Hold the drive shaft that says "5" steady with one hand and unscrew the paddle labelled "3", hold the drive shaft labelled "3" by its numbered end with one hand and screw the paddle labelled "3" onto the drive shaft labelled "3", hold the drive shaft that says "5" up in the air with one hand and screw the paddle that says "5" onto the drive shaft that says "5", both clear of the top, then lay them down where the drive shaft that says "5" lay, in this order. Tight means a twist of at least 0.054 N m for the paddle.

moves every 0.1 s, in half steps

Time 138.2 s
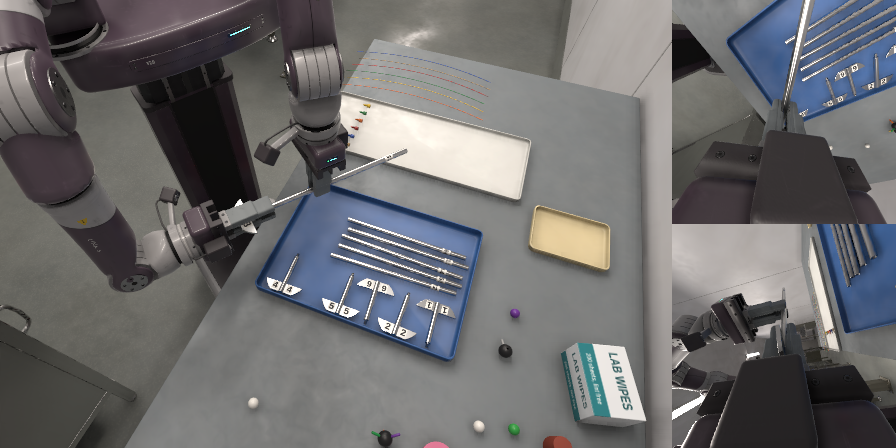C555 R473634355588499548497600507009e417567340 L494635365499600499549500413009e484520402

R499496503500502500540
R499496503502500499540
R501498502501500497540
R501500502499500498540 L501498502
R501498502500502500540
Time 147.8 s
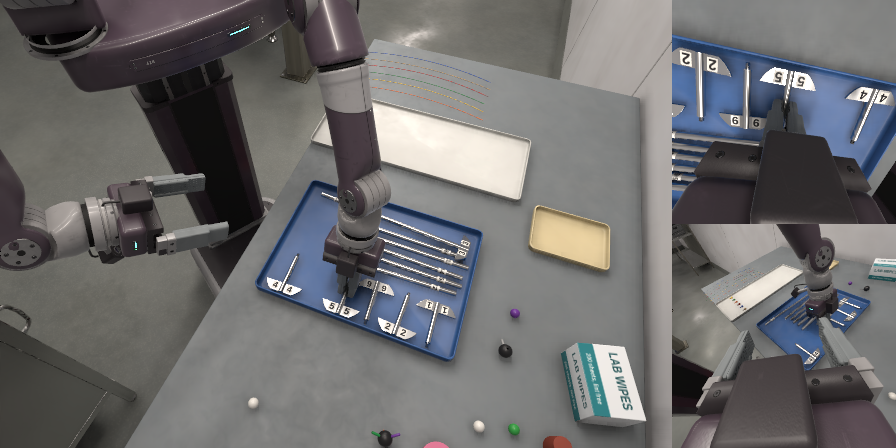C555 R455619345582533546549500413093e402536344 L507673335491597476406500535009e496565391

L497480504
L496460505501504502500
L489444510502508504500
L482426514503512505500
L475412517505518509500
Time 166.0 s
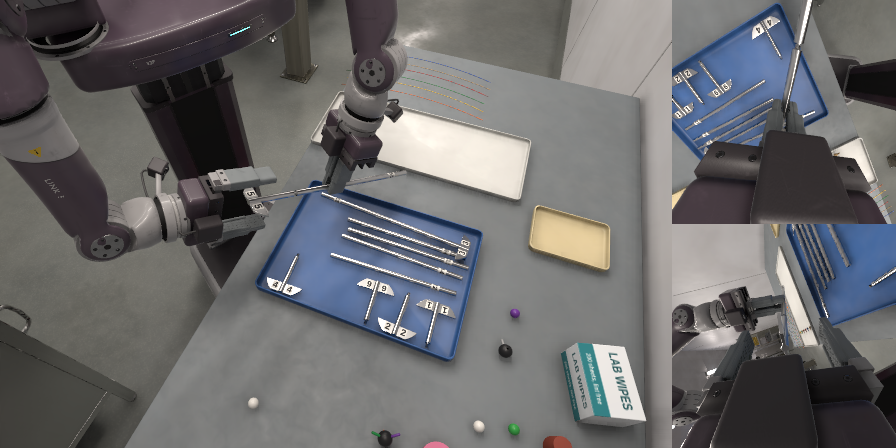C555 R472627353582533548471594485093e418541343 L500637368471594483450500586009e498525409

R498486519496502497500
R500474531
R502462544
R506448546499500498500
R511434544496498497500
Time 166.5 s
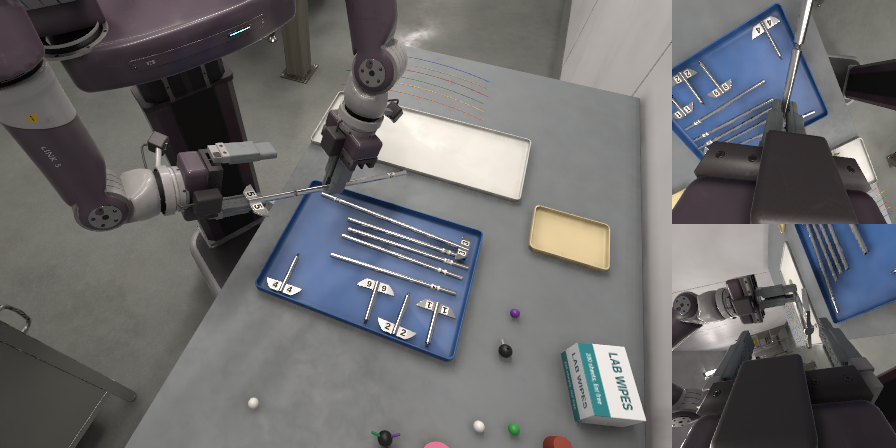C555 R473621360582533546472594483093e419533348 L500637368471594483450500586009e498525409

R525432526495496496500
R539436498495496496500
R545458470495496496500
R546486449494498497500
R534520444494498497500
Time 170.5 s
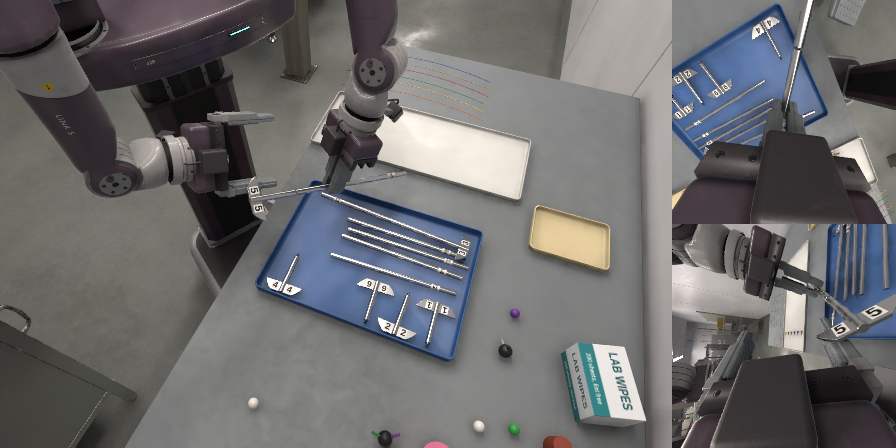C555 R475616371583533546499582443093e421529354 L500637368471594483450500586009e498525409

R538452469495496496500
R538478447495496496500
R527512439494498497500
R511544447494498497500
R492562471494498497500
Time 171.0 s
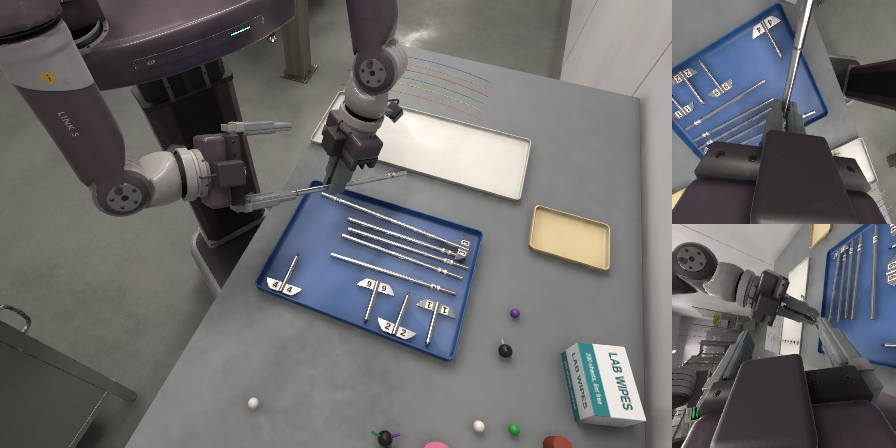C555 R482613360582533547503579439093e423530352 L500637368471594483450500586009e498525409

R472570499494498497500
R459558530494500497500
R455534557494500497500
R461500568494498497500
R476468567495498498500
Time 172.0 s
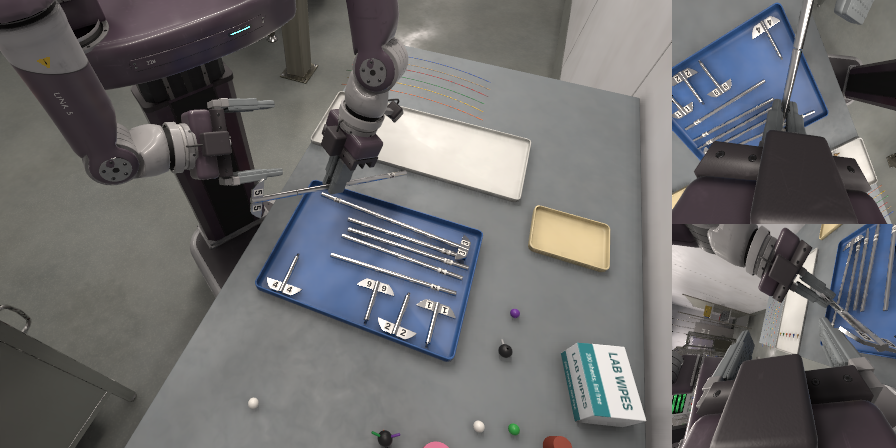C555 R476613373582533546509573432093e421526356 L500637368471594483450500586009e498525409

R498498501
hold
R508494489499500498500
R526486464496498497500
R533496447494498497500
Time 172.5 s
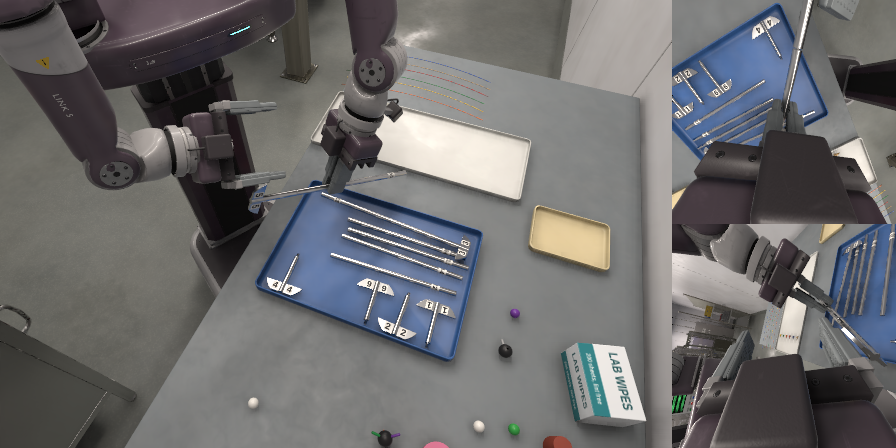C555 R478612369582532547510572432093e422526356 L500637368471594483450500586009e498525409

R527524439494498497500
R506552452494498497500
R484568474494500497500
R466566509494500497500
R456552541494500497500
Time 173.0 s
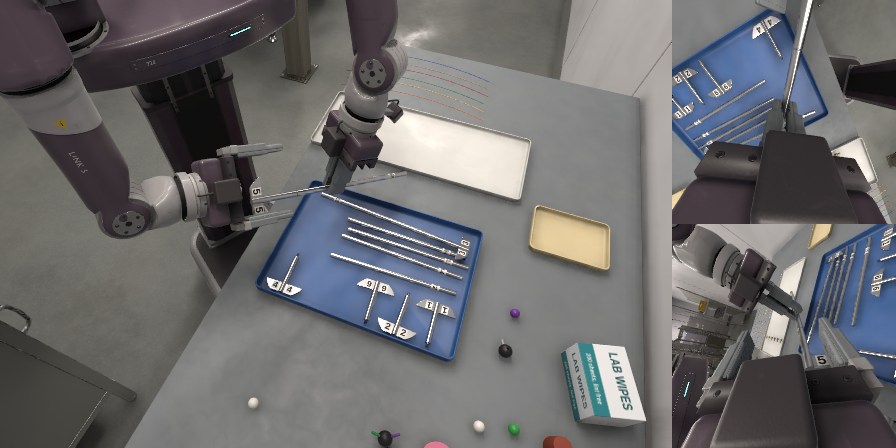C555 R479623359582532547514569429093e422539348 L500637367471594483450500586009e498525409

R457524561493498499500
R464492570493498499500
R482460561495498498500
R502438542495498496500
R522432511495496496500
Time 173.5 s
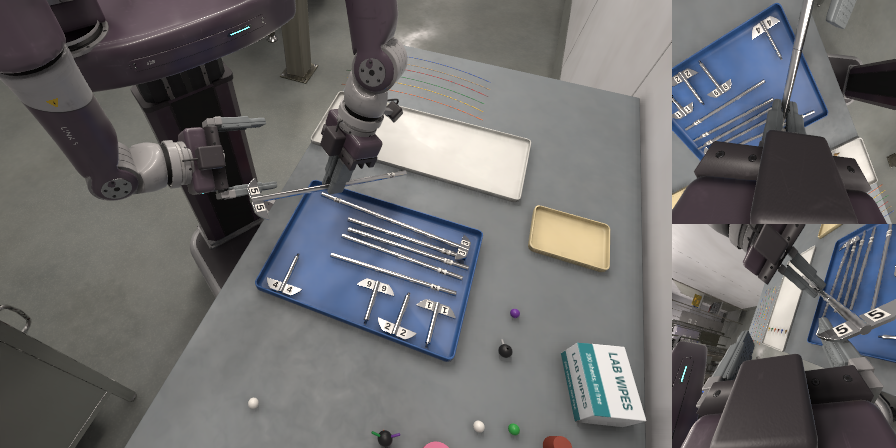C555 R472620374583533546517563425093e421533353 L500637368471594483450500586009e498525409

R535442480494496497500
R536462461
R527488461496498497500
R523492466
R526474471
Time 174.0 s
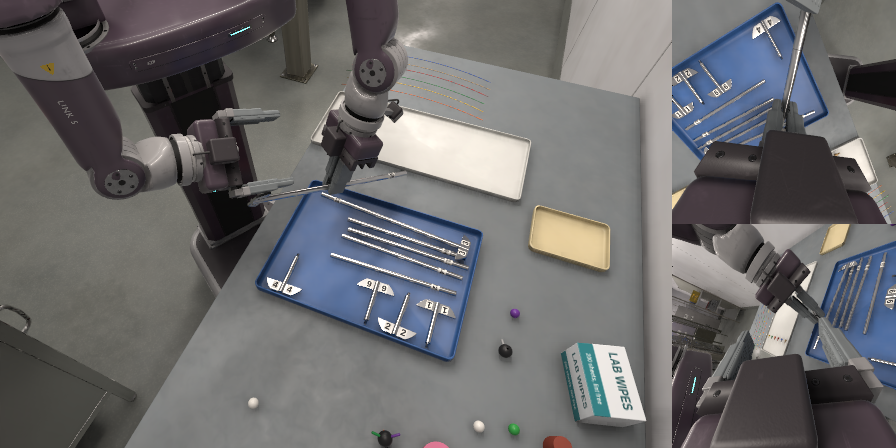C555 R480613366582533547520560423093e423527355 L500637368471594483450500586009e498525409

R525476469
R520506460
R509542457
R491574464
R475582482
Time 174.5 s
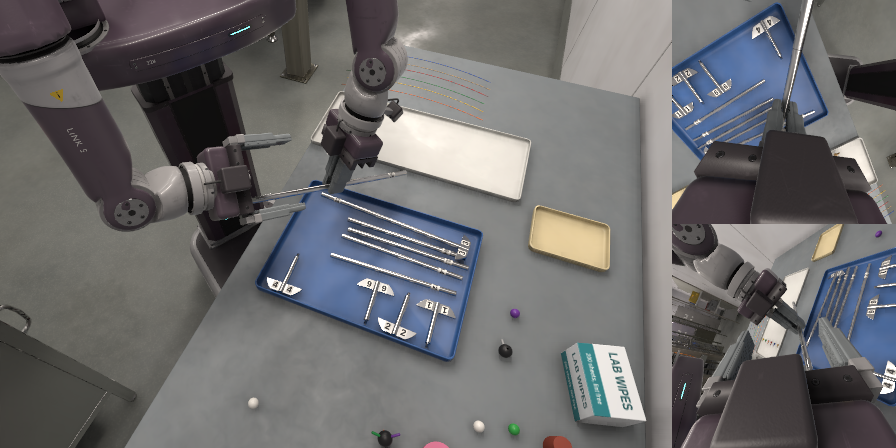C555 R483618356582533547520560423093e424535350 L500637368471594483450500586009e498525409

R467574501
R472550512
R485522510
R497504504
hold
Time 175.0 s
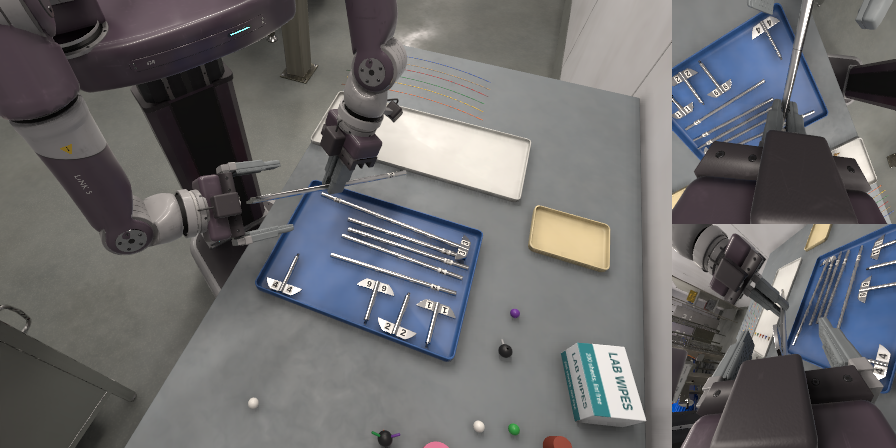C555 R478629356583532546520560423093e422544346 L499637368471594483450500586009e498525409

hold
hold
R497498504500500500460
R497498506501498502460
R497496506501498502460
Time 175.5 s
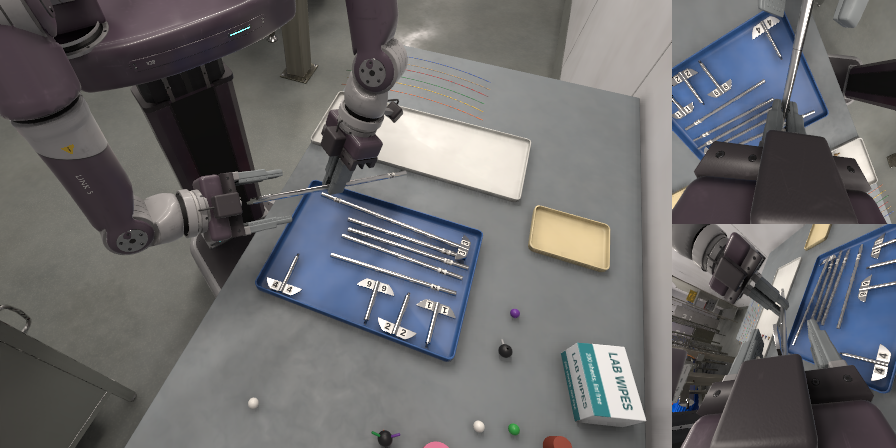C555 R478629357582533547520561423052e422544346 L500637368471594483450500586009e498525409

R498498505500500500460
R499498503500500500460
hold
hold
hold
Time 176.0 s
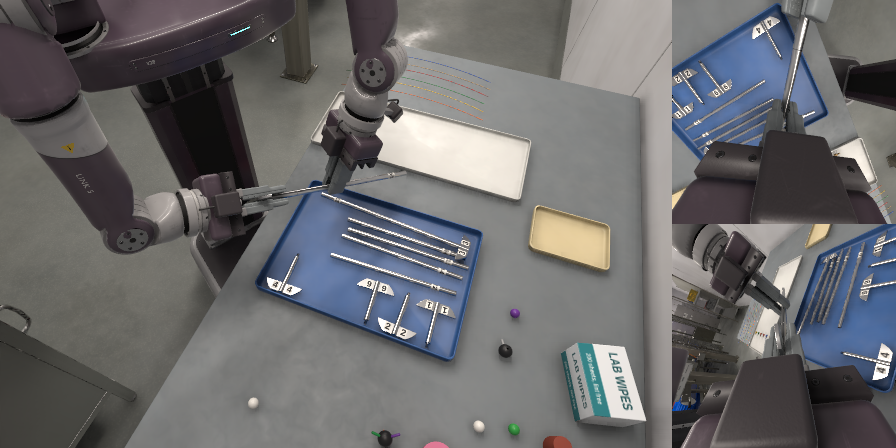C555 R478629357582533547520561423009e422543346 L500637368471594483450500586009e498525409

R499498503506504503500
R499498503519508510500
R499498503549520529500
R499498503577532544500
R499500503592536551500
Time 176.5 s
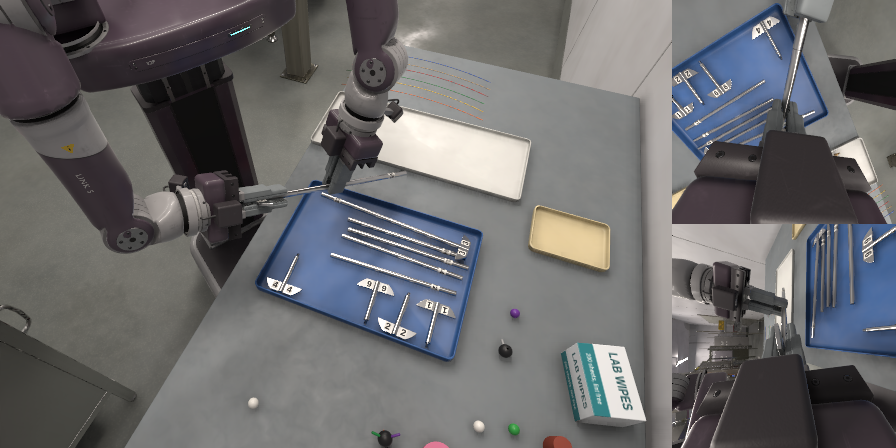C555 R478629357582533547491588454009e423543346 L500637368471594483450500587009e498525409

R499498503588534549500
R499498503558524533500
R499498503526510516500
R499498503
hold
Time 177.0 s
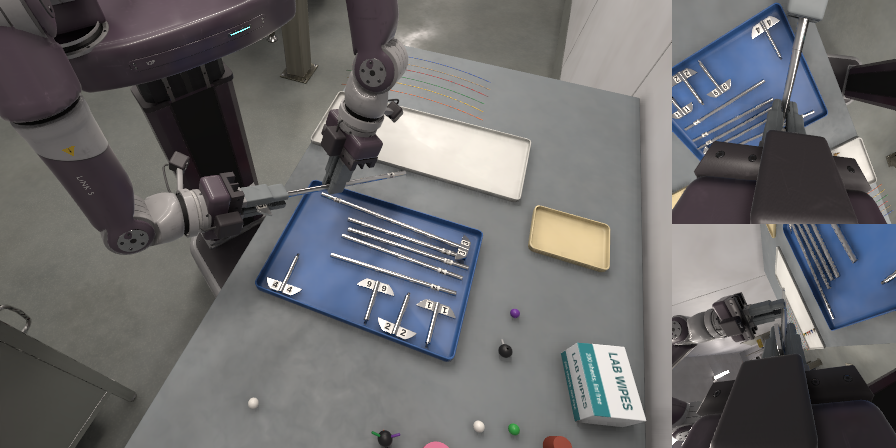C555 R478630357582533547467594490009e423543345 L500637368471594483450500586009e498525409

hold
R499498503502500499540
R499498503502500499540
R499496503500500500540
R499498503500500500540
R499498503500500500540
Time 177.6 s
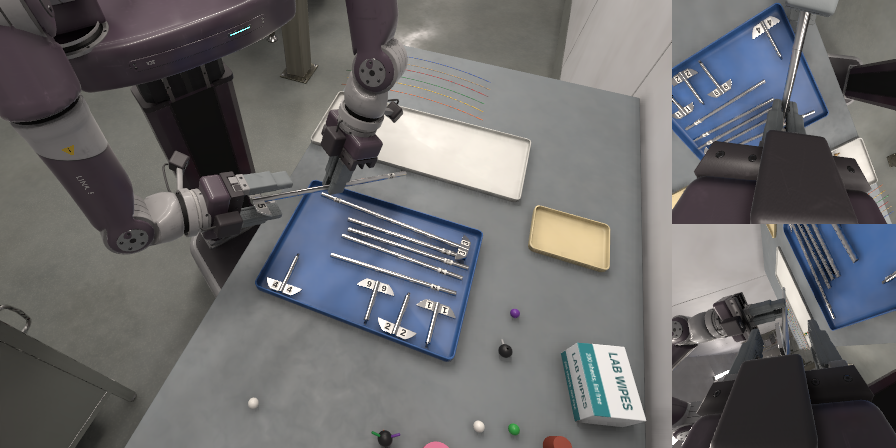C555 R478629357582533547467594490064e423543345 L500637368471594483450500586009e498525409

R498498501500500500514
hold
R499498503
R496496500
R487494496
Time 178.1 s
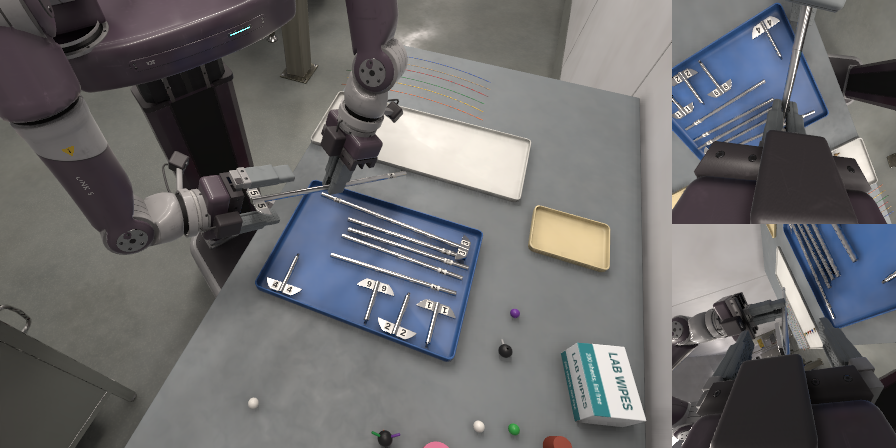C555 R478629357582533547467594491094e423543345 L500637368471594483450500586009e498525409

R473488487 L502498499500504500500
R458482479 L505502497501510497500
R444474470 L513508491501518493500
R434466464 L523512484501528488500
R431456462 L529518478501540484500
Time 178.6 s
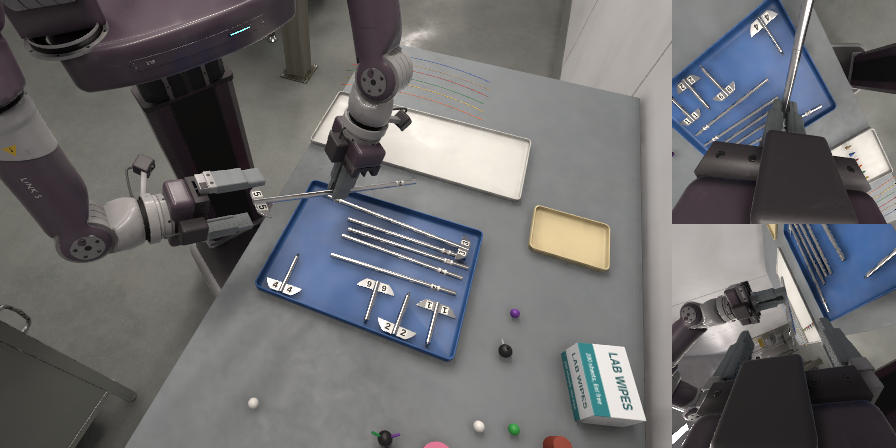C555 R466624350582533547468594491094e413539342 L503639365473596488462501592009e499528407

R433450463 L538522473502550481500
R440450466 L543528471502554478500
R448454473 L545534470501554477500
R459462481 L541544470501550479500
R471472488 L537558472499546480500
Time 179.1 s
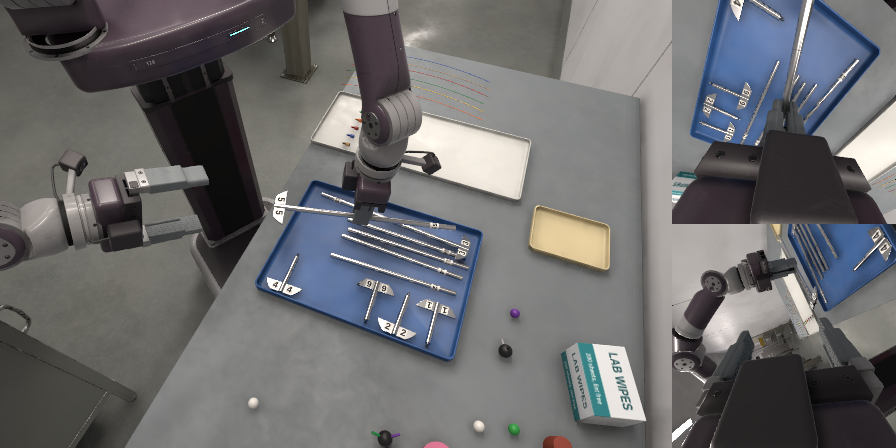C555 R452612342582533547468594491094e400530342 L513648357489599500509501600009e499540399

R486482494 L532570479496538484500
R495492498 L525578483495530487500
L519576488495524491500
R500498504 L512566492497516495500
L507550496497508495500
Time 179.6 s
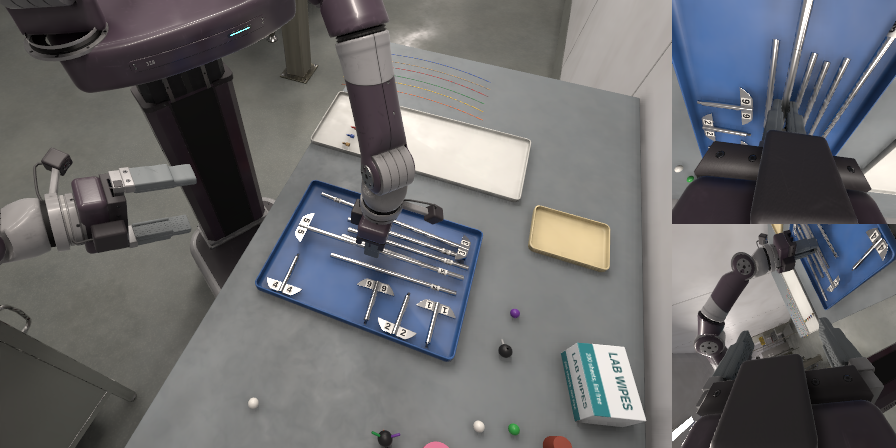C555 R450611340582533547468594491094e398529342 L520668352499600500535501594009e500559395

L502534499498504496500
L499520503
L499510503
L501504502498500501500
hold
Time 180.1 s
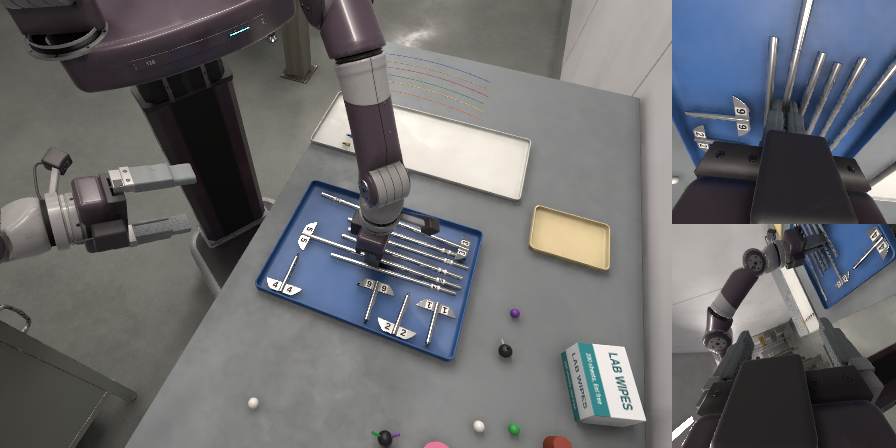C555 R449610340582533547468594491094e398529342 L520674352500600499536501593009e500565394

hold
hold
hold
L499498503500500500510
L499498503500500500504
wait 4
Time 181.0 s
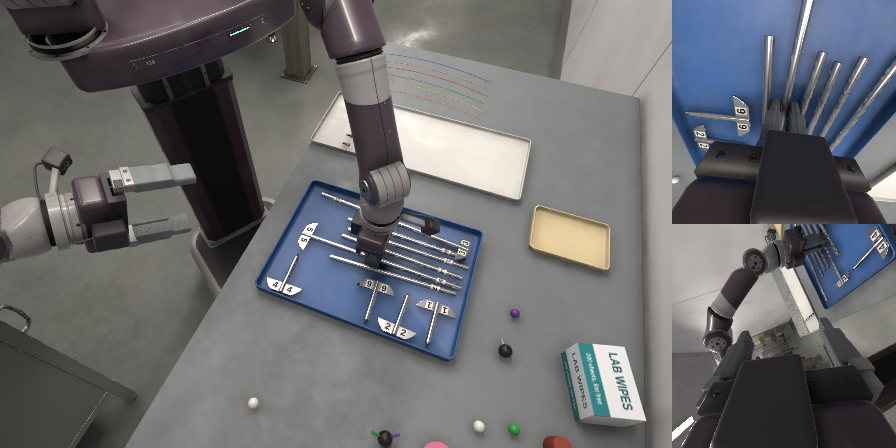C555 R450610340582533547468594491094e398529342 L520674352500600499537501593013e500565394

hold
L499490503
L499478503
L501460502
L502446504
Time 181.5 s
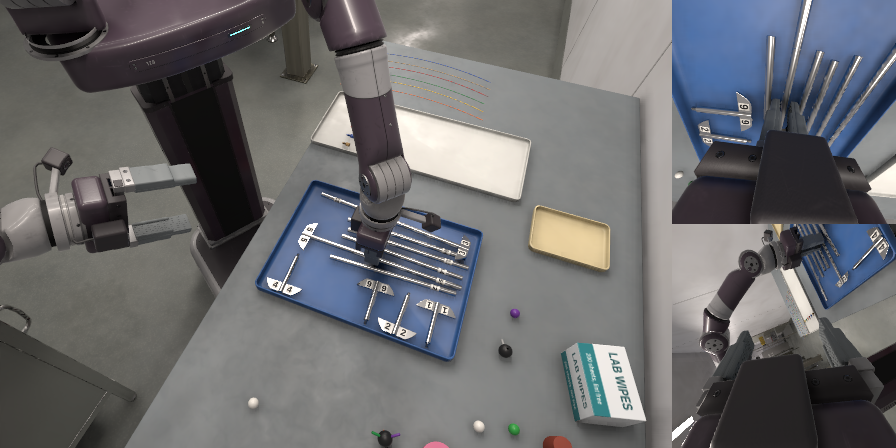C555 R450610340582533547468594491094e398529342 L520670352500600499537501593013e500561394

L501438502
L501440502
L499454503
L499470503
L501484502
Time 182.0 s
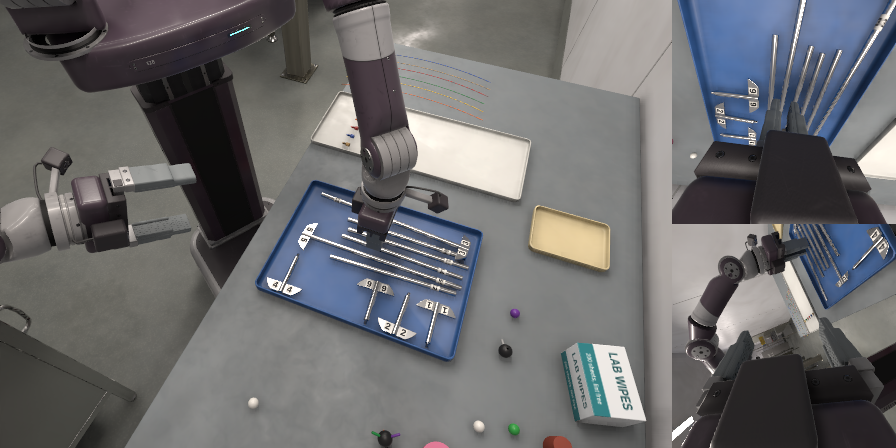C555 R449610340582533547468594491094e398529342 L520658352500600498537501593013e499550396

hold
hold
L499498503
L499496503500500500540
L503484505500500500540
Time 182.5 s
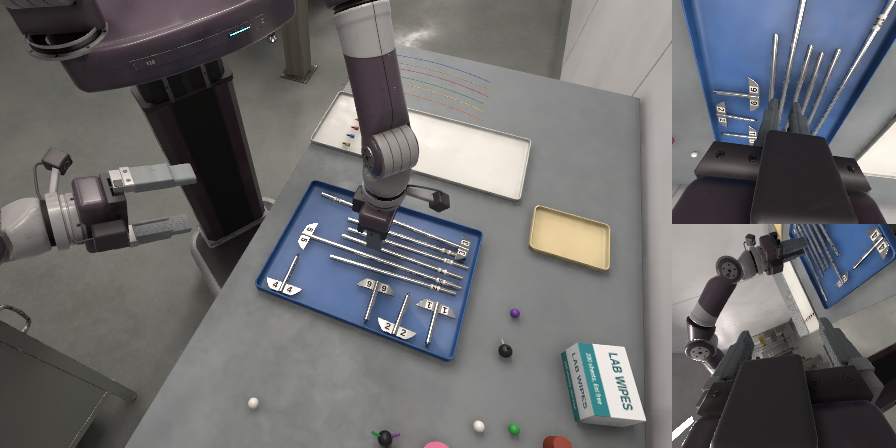C555 R450610340582533547468594491094e398529342 L520656352500600499536501593033e499549396

L511468508500500500540
L520444512500500500540
L527424517500500500521
L531414520
L528416519
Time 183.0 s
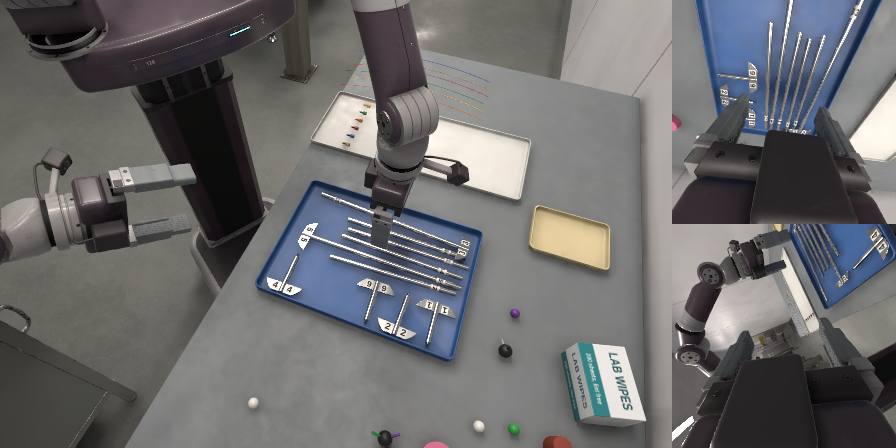C555 R450610340582533547468594491094e398529342 L525644354500600498537501593094e501537401

L523434515
L516456510
L507478505
hold
hold
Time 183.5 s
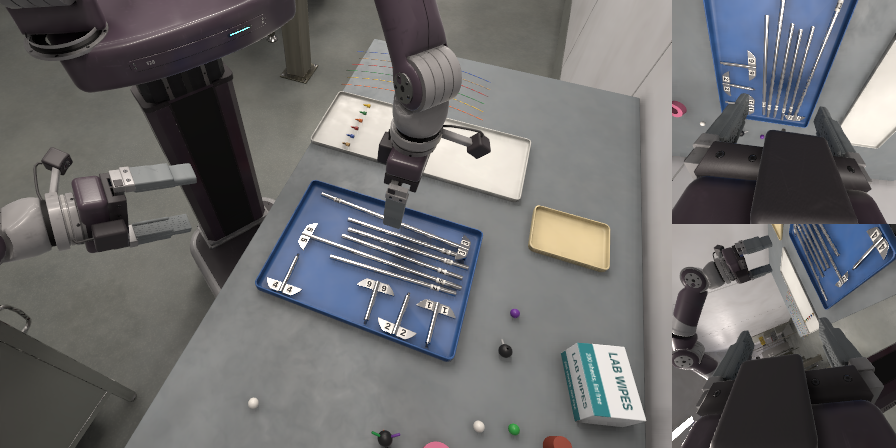C555 R450610340582533547468594491094e399529342 L529631357500600499537501593094e502531404

L500498504
hold
hold
hold
hold
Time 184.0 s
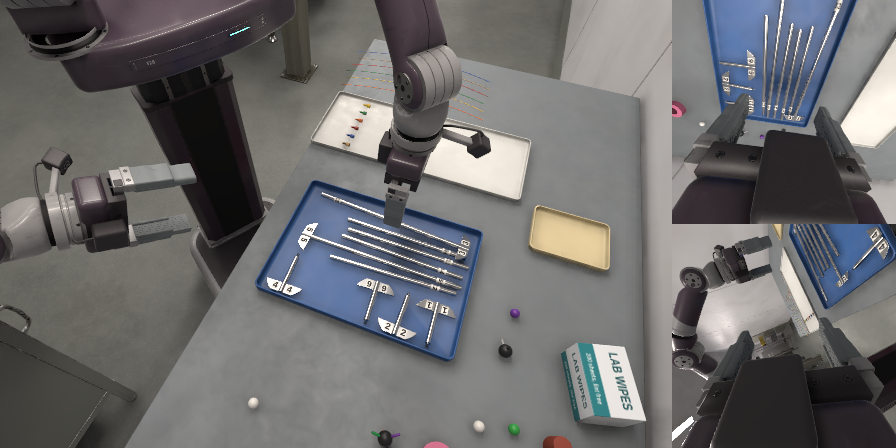C555 R450610340582533547468594491094e398529342 L529631357500600499537501593094e502531404

hold
hold
hold
L499498503
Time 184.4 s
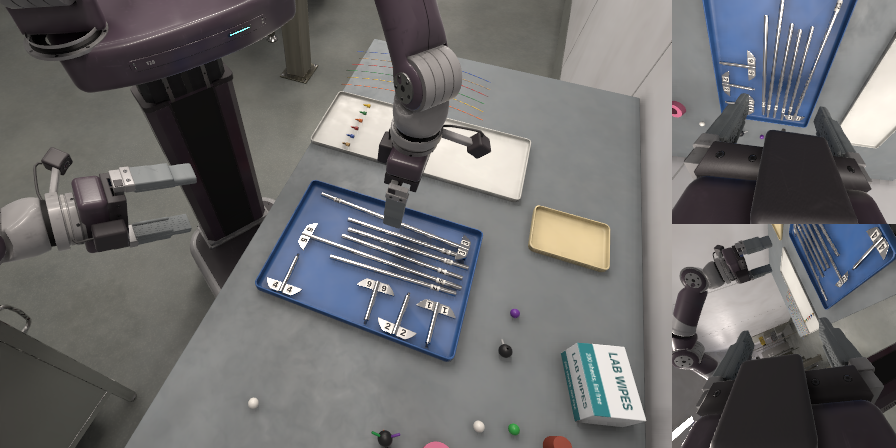C555 R450610340582533547468594491094e398529342 L529631357500600499537501593094e502531404

done
